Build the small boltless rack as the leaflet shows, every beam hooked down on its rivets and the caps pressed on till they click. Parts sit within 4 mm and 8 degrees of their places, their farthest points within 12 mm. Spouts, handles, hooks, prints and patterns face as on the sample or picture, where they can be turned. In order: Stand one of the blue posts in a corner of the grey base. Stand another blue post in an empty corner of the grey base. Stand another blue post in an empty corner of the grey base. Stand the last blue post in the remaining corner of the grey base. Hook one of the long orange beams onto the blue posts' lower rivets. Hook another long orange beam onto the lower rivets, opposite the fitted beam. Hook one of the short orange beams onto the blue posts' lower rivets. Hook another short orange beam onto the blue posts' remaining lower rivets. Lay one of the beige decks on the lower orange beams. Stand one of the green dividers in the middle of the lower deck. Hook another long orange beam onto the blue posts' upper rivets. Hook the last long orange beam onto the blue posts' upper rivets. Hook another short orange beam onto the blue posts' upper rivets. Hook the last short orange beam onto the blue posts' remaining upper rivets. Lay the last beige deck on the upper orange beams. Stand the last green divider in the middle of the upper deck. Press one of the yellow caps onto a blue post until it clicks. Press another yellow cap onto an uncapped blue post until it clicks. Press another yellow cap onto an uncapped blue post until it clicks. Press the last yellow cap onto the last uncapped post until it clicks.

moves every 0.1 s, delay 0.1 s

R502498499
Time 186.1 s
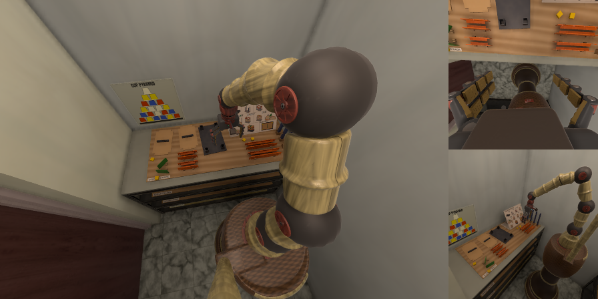C558 R504665371500600499597500526132e532532292

B502502499
R501499499 B508507497
B516514494
R498500501 B523521491
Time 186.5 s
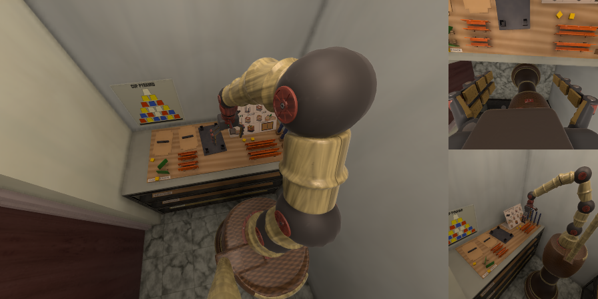C558 R503665372500600499597500526132e530532294

B530527489
B535531487
B537533486
B538533486
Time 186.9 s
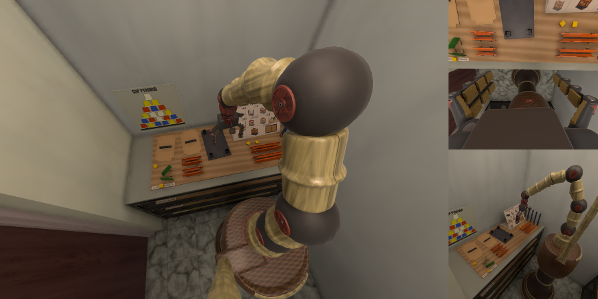C558 R504665372500600499597500526132e532532293

B537532487
B534529487
B528525489
B522520492
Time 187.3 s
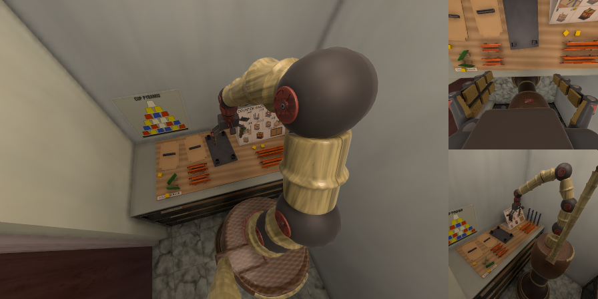C558 R505665371500600499597500526132e533532291

B515514495
hold
hold
hold
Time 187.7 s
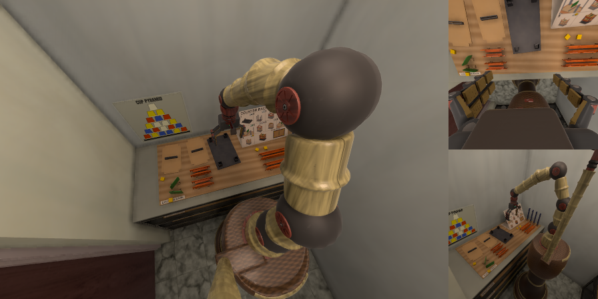C558 R506665370500600499597500526132e534532290

hold
hold
hold
hold
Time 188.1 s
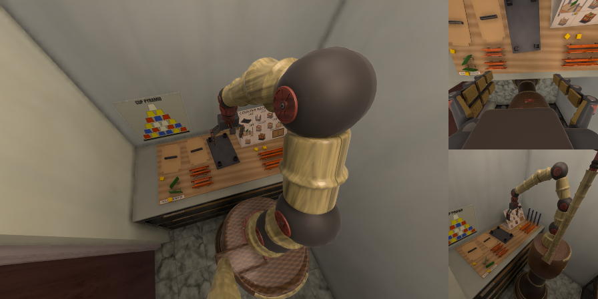C558 R504665371500600499597500526132e531532293

hold
hold
hold
hold
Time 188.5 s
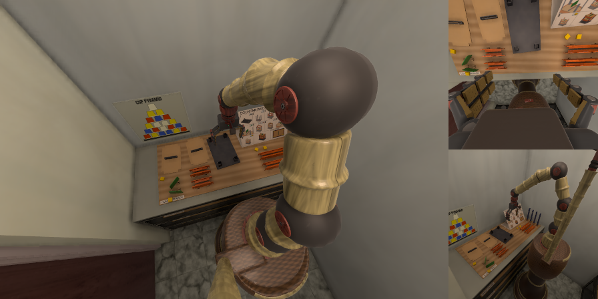C558 R504665371500600499597500526132e532532292

R507500501500500500460
R514501503500500500460
R525503505500500500460
R536504507
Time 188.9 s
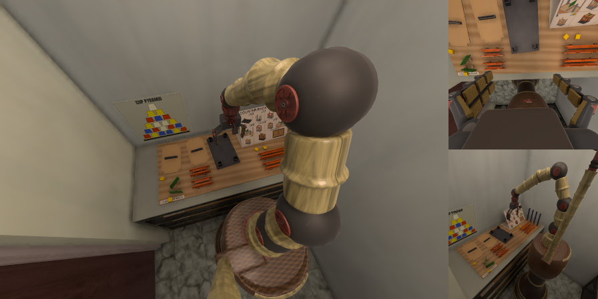C558 R508666372500600499597500526132e533532293

R546506509
R552507511
R554508512501500499460
R555508512501500499460
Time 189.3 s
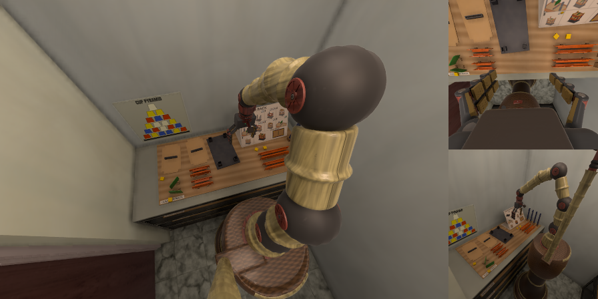C558 R529670377499600499597501526111e538533297

R555508512500500499460
R555507512500500499460
R554507512501500499460
R554508512501500499460
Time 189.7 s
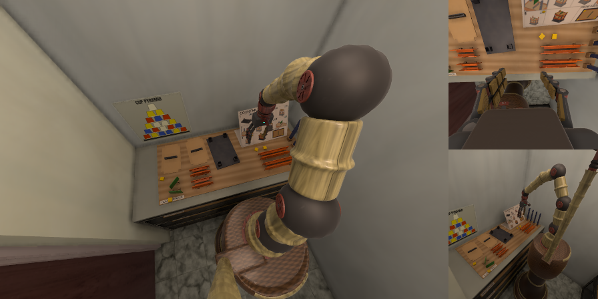C558 R551673382498600499597502526074e546536303

R554508512500500499468
R554508512
R554508512
R554508512501500498500
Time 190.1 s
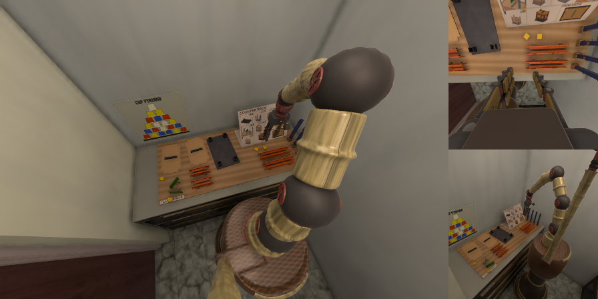C558 R573677388498600499597502526042e555540310

R554507512
R553507512
R553507512
R553508512
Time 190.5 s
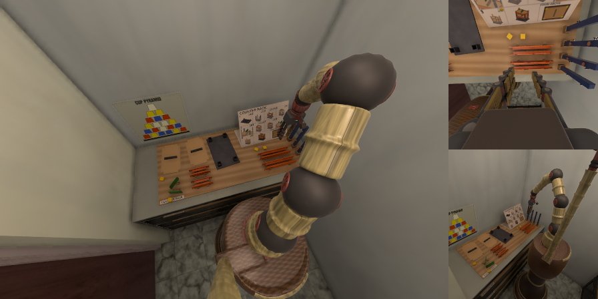C558 R595681393499600499597502526042e565546317

R553507512
R552507511
R552507512
R552508511
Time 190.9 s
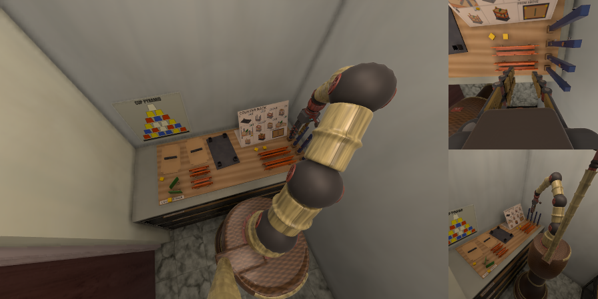C558 R615685398499600499597502526042e574552322

R553507512
R551507511
R546506510
R538505508
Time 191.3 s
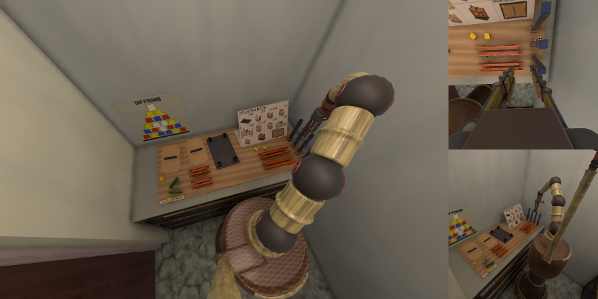C558 R636689403499600499597502526042e585562328

R527503505
R516501503
R507498501
hold
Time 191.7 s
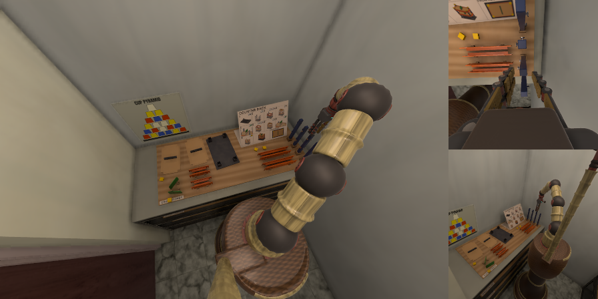C558 R646691405499600499597501526042e592569330

R499499498500500500500
hold
hold
hold
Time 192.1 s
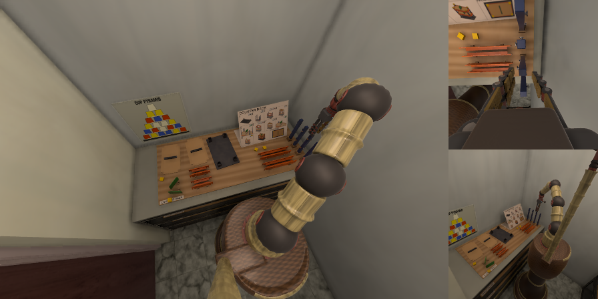C558 R647691405499600499597501526042e593570331

hold
hold
R498496498
R498495498
R498496498
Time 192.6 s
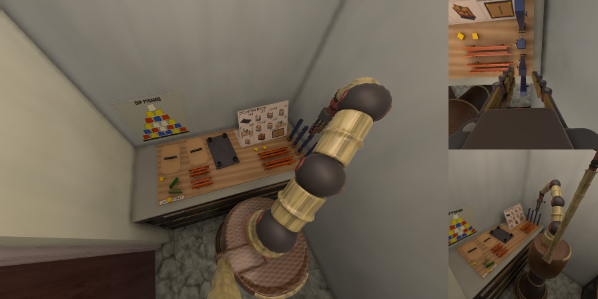C558 R647690405499600499597501526042e593570331

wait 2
R499498498
R499498498
R499502498
R498508499
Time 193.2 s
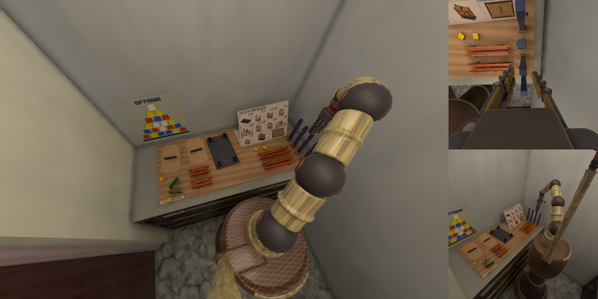C558 R646690405499600499597501526042e592569330

R498516499
R499521499501500500460
R499519499501500500460
R499512498500500499460
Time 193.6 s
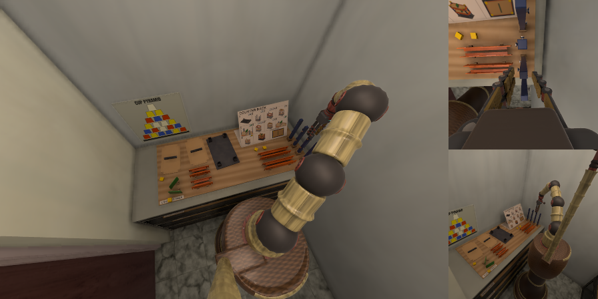C558 R646698405499600500597501526042e594573332

R499505498500500499500
R499500498500500500463
R499498498
hold
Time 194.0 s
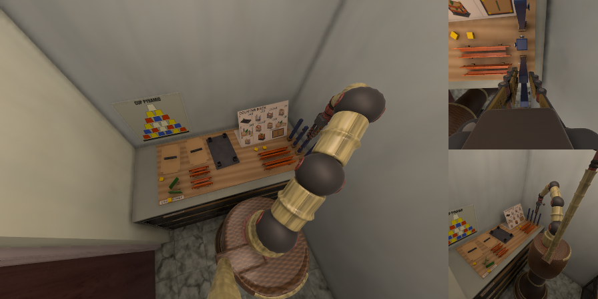C558 R646700405499600499597501526020e594574333

R499498499
hold
hold
R499492498
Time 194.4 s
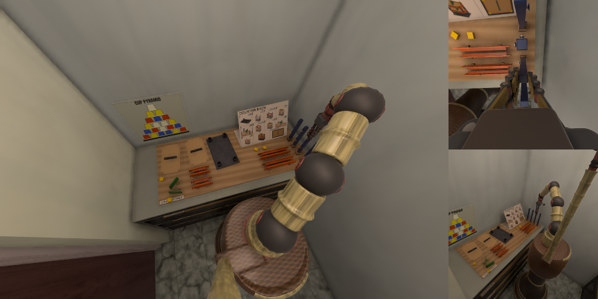C558 R646700405499600499597501526019e594574333

R499484498
R499472498
R496463497
R484458495
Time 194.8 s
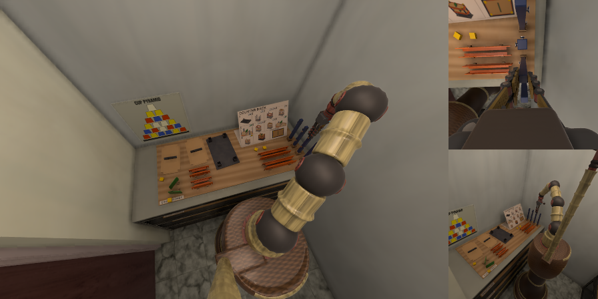C558 R646695405499600499597501526019e593571331

R469459493
R456466491500499500500
R449474491
R446482490
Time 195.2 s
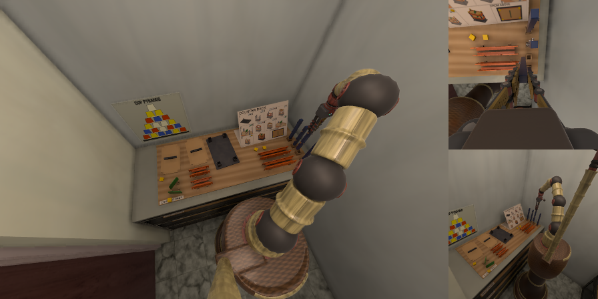C558 R633679402500600500596500527019e581556324

R446485490499499501500
R446488490
R445490489
R444492489500499501500
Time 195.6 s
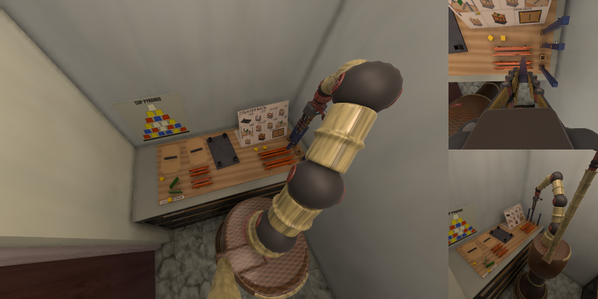C558 R614674399500600499596500527019e572550319

R443493489
R443494489
R444495489500499501500
R444495490
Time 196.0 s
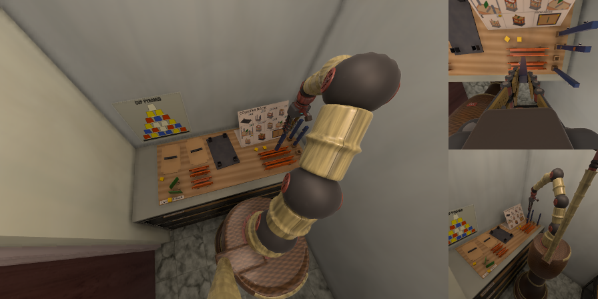C558 R591672395500600500596500528019e561543313

R444496490
R444497490499499501500
R444498489
R443498489500499501500
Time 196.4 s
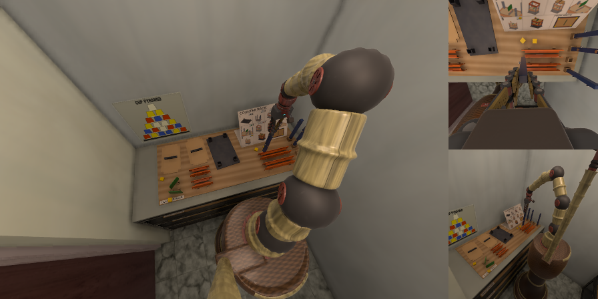C558 R568670392500600499596500530019e551539308

R443497489
R443497489500499501500
R444497489
R444497490
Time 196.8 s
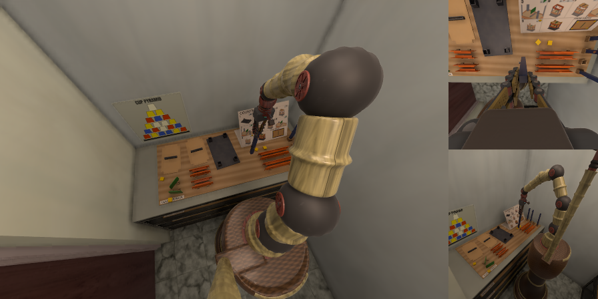C558 R542670387500600499595500531019e541537303

R444498490500499501500
R444500490
R445502490
R445504490500499502500
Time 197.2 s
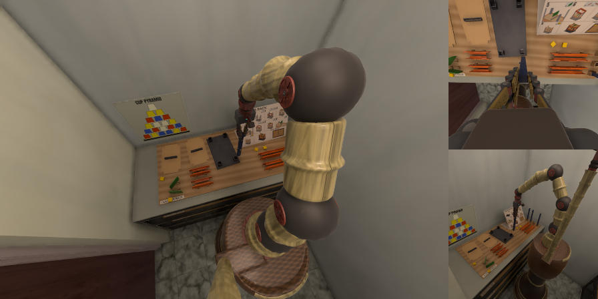C558 R519670383500600499595500532019e534536301

R446508490
R450515491
R457522492500499501500
R471526495
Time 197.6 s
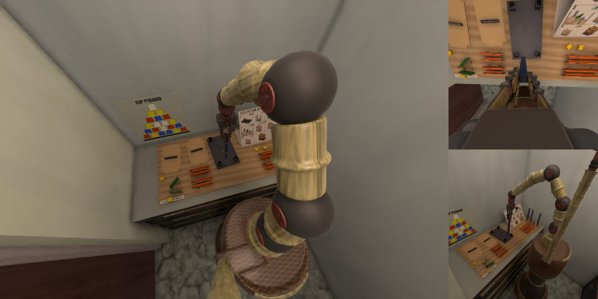C558 R500674380500600499595500533019e528538303

R485526497
R496520499
R501513499
R502506499
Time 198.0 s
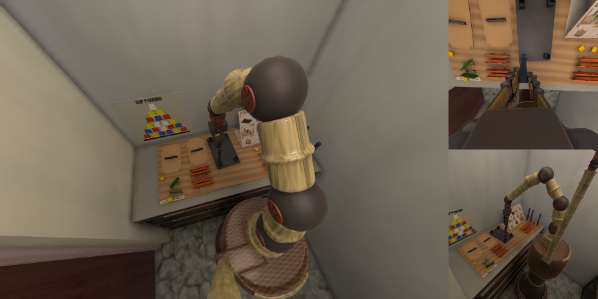C558 R492685378499600499594501533019e523542308

hold
hold
Re496500509
hold
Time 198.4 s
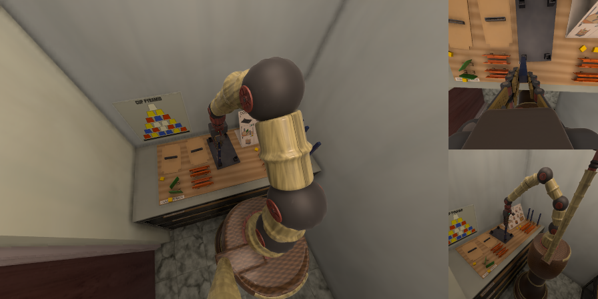C558 R491687378499600499594501533019e522543309

hold
hold
hold
hold
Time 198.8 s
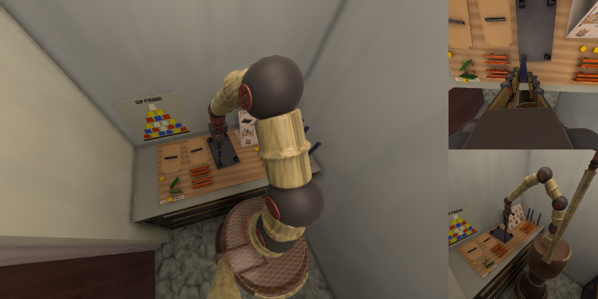C558 R491687378499600499594501533019e522543310

R501498499
hold
hold
R502502499
R503506499
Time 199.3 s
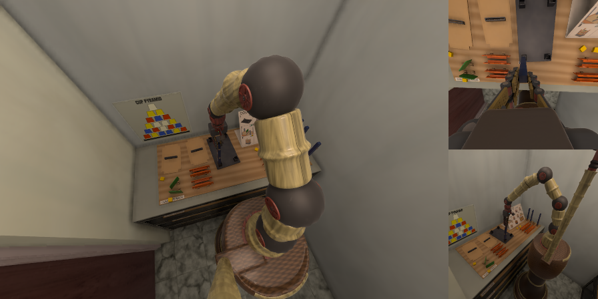C558 R491687378499600499594501533019e522543310

R503508499499500500500
R502509500
R501513500
R501518499
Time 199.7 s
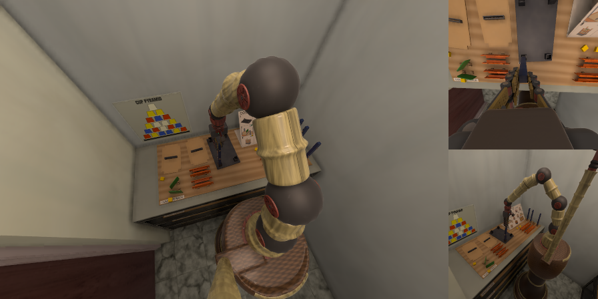C558 R492690378499600498594501533019e521545312

R501517498
R501512499
R501505499
hold
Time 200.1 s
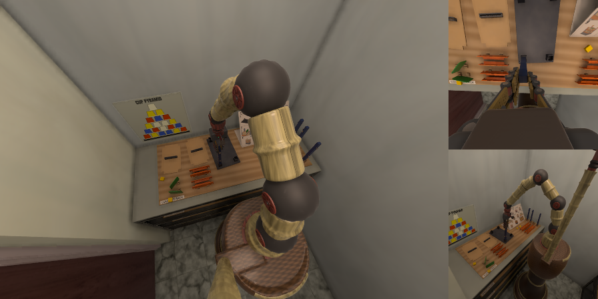C558 R492698378500600498594501533019e519548316

hold
R502499499500501500523
hold
R501499499500500500500
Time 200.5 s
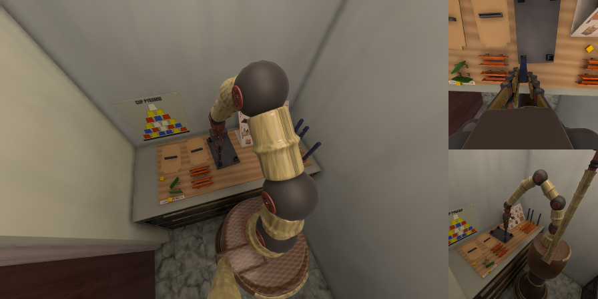C558 R492698378500600499595501533019e519548317

hold
hold
R502498499
hold
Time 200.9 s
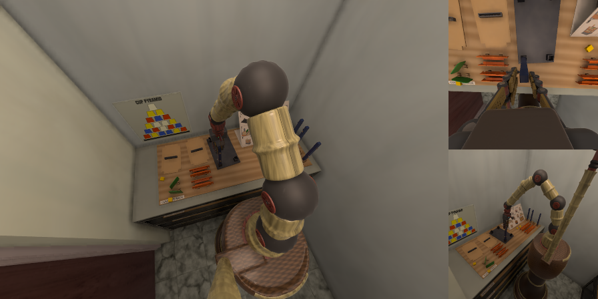C558 R492698378500600499594501533033e519548317

hold
R501496499
R501490500
R501481500
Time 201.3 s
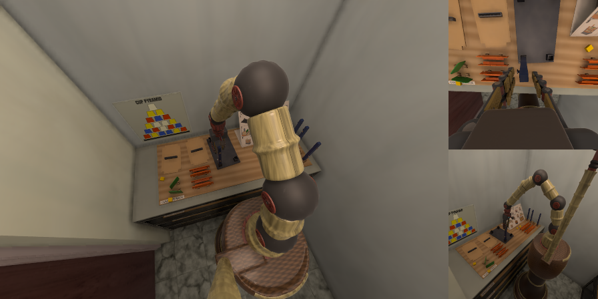C558 R492698378500600499594501533042e519548316

R502470500
R509463501
R522462505
R536468509
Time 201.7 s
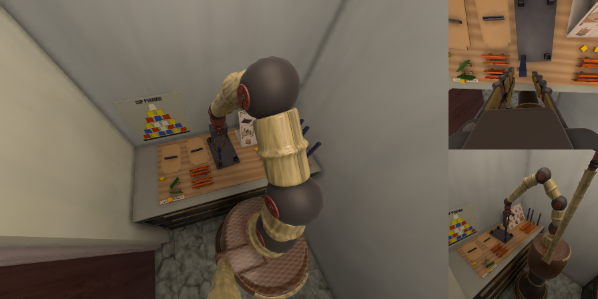C558 R493687378500600499594501533042e522543310

R547477513
R552485515
R554492515499501499500
R555496515500501499500
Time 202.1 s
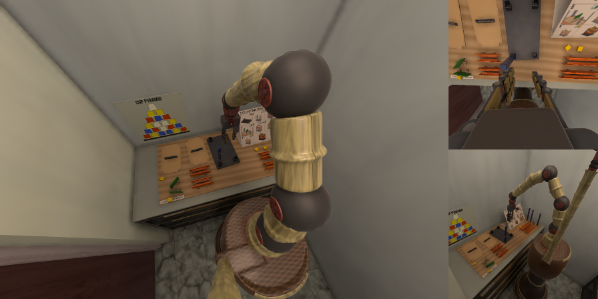C558 R510677384499600499594502533042e531539307

R555498515
R555500514500501499500
R555501514
R555503515501501499500
